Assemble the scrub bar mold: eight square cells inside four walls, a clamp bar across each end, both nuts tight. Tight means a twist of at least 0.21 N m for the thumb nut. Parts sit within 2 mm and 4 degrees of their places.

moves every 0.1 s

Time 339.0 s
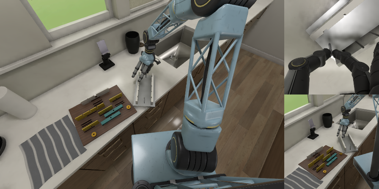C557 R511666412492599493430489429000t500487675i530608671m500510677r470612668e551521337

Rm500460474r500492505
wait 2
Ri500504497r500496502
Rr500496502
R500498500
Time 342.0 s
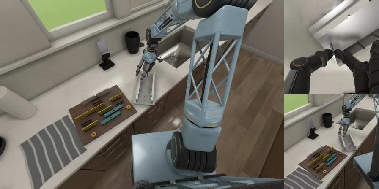C557 R515666416492599492430489429000t500491674i530602674m500515679r470594676e553522339

R510499510
R512499513
R514499515
R514499515
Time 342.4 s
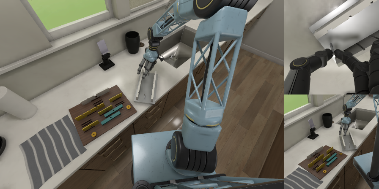C557 R519666420492599492430489429000t500491674i530602674m500515679r470594676e554524341

R514499515
R515499515
R515499515
R514499514t500519490m500453469e501504505
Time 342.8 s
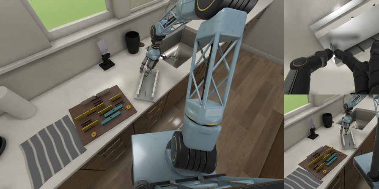C557 R523666425492599492430489429000t500491674i530602674m500515679r470594676e557526343

R514499514
R514499515
R514499515
R514499515
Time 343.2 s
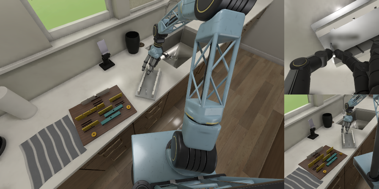C557 R527666429492599492431489429000t500491674i530602674m500515679r470594676e557528345

R514500514
R515499514
R515499515t500518491m500453468
R515500515
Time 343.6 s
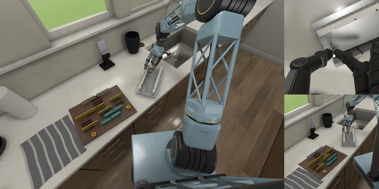C557 R532666434492599492431489429000t500491674i530602674m500514679r470594676e559530347

R514499515
R515499515
R515500514
R516500513m500455468
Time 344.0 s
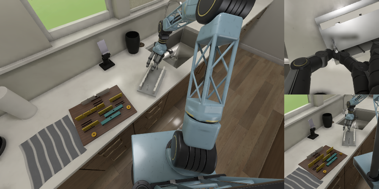C557 R536666439492599493430489429000t500493673i530602674m500507675r470594676e561532349

R514500511t500521487i500506496m500464477
R514500511
R511501508
R506500504t500521488
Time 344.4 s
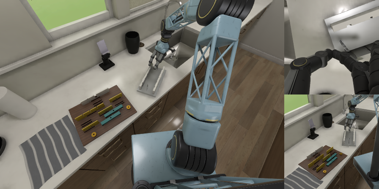C557 R541666443493599493430490429000t500492673i530603674m500508676r470594676e563535352

R501500501
hold
R500498500t500518490i500502499m500467480r500494503
R500492499t500512493i500499501m500475486r500492503
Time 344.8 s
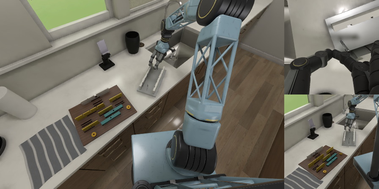C557 R541665443493599493430490429000t500492673i530603674m500508676r470592677e563535352

R500485499t500506496i500497502m500484492r500491503
R500482500t500500499i500496502m500493497r500491503
R500484500t500495501i500499500m500502501
R500491500t500491502i500511493m500507502r500516494
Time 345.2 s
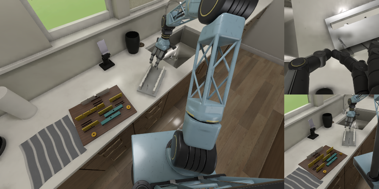C557 R541659443493599493430490429000t500488674i530596677m500509677r470583680e563532349

Rt500496502i500528480m500503502r500542477
Rm500500501
hold
Rt500498500m500504500
